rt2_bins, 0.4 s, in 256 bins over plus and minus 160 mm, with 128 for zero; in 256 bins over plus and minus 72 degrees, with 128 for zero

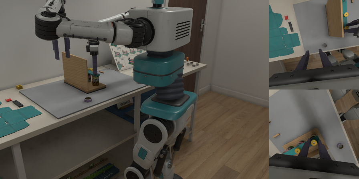R 464 3 917, 0 0 -100, -65 76 0, 34. L 441 260 1067, 0 0 -100, -26 -97 0, 44. Base. Camera -456 1039 1359, 49 -79 -38, -85 -53 2

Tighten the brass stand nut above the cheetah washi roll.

0 128 128 128 128 128 128 254 128 128 128 128 128 128 167 128 128 128
